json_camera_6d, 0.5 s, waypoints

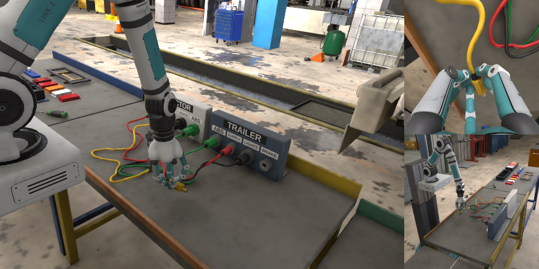R -106 145 925, 3 91 41, 95 10 -28, 27, tips 0 -13 145, 21 -5 147, 19 24 145, -15 14 147, -7 -3 142. Base. Camera 1493, 7 -89 -46
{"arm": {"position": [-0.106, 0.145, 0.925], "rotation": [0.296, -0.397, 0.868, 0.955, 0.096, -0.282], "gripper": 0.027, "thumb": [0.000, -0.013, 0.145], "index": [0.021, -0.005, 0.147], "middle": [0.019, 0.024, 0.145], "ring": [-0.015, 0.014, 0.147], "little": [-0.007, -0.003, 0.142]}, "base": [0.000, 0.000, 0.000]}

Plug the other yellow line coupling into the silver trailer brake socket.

{"arm": {"position": [0.016, 0.122, 0.948], "rotation": [-0.260, -0.440, 0.860, 0.965, -0.152, 0.214], "gripper": 0.012, "thumb": [0.000, 0.013, 0.125], "index": [-0.020, 0.007, 0.114], "middle": [-0.004, -0.006, 0.121], "ring": [0.013, -0.017, 0.113], "little": [0.021, 0.007, 0.116]}, "base": [0.000, 0.000, 0.000]}
